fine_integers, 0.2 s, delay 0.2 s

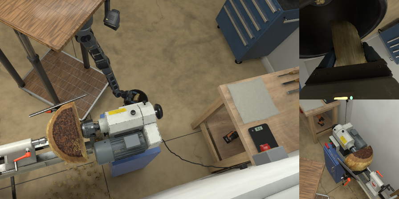R 724 131 303, 70 44 -57, -33 90 28, 82. Camera 977 -786 2394, -6 42 -91, 88 45 15
72438,13101,30307,-2303,22102,5124,8161

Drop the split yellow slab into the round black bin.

72329,12623,29884,-2399,22119,5149,9361
